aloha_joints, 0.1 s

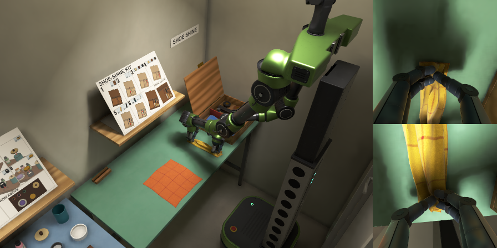R joints -36 3 78 36 -61 113, 393 76 858, 0 -2 -100, 2 -100 2, 0, tips 0 -5 141, 12 6 144, -12 7 144. L joints -8 24 48 41 -71 86, 581 84 859, 0 2 -100, 2 -100 -2, 0, tips 0 6 142, 12 -7 144, -12 -7 144. Torso joints 808. Base. Camera -289 1229 2240, 47 -59 -66, -78 -63 0
[-0.141, 0.420, 0.845, 0.714, -1.232, 1.496, 0.00, 0.000, 0.006, 0.142, 0.012, -0.007, 0.144, -0.012, -0.007, 0.144, -0.636, 0.049, 1.354, 0.625, -1.057, 1.971, 0.00, 0.000, -0.005, 0.141, 0.012, 0.006, 0.144, -0.012, 0.007, 0.144, 0.808, 0.000, 0.000, 0.000]

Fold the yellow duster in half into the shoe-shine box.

[-0.142, 0.420, 0.850, 0.713, -1.235, 1.500, 0.00, 0.000, -0.011, 0.132, 0.012, 0.006, 0.138, -0.012, 0.007, 0.137, -0.637, 0.047, 1.361, 0.625, -1.060, 1.976, 0.00, 0.000, 0.011, 0.132, 0.012, -0.008, 0.138, -0.012, -0.007, 0.137, 0.808, 0.000, 0.000, 0.000]
